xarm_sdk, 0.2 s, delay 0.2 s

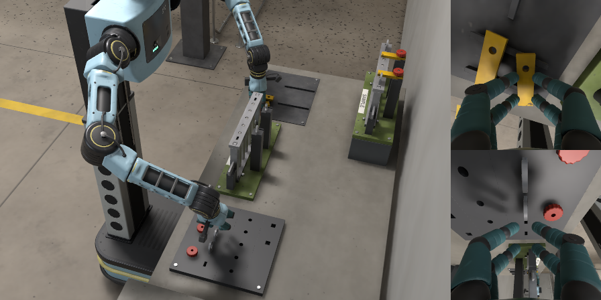R 436 -373 66, 0 47 -88, -100 0 0, 16, tips 18 -17 131, 19 16 131, -19 16 131, -19 -16 131. L 378 278 12, 0 0 -100, 40 -92 0, 17, tips 19 16 129, 19 -17 130, -19 -17 130, -19 16 130. Base. Camera 779 -1359 1319, -23 70 -68, 95 31 0
right.set_servo_cartesian([436.0, -373.3, 66.0, 179.8, 27.8, -90.1])
right.set_gripper_position(125)
right.move_thumb(18.1, -16.6, 131.1)
right.move_index(18.6, 16.0, 131.0)
right.move_middle(-18.6, 16.5, 131.0)
right.move_ring(-18.6, -16.1, 130.8)
left.set_servo_cartesian([378.0, 277.9, 12.0, 180.0, -0.3, 23.3])
left.set_gripper_position(128)
left.move_thumb(18.6, 16.1, 129.1)
left.move_index(18.6, -17.0, 130.0)
left.move_middle(-18.6, -16.9, 129.7)
left.move_ring(-18.6, 16.3, 129.5)
base.move(0.0, 0.0, 0.0)

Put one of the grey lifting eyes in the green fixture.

right.set_gripper_position(129)
right.move_thumb(18.1, -16.8, 131.2)
right.move_index(18.6, 16.4, 131.1)
right.move_middle(-18.6, 16.0, 131.1)
right.move_ring(-18.6, -17.0, 130.9)
left.set_servo_cartesian([377.7, 277.8, 29.5, 180.0, -0.3, 23.3])
left.set_gripper_position(15)
left.move_thumb(18.6, -9.2, 115.2)
left.move_index(18.6, 23.9, 101.0)
left.move_middle(-18.6, 23.0, 101.7)
left.move_ring(-18.6, -22.4, 102.7)
base.move(-0.1, 0.2, 0.0)
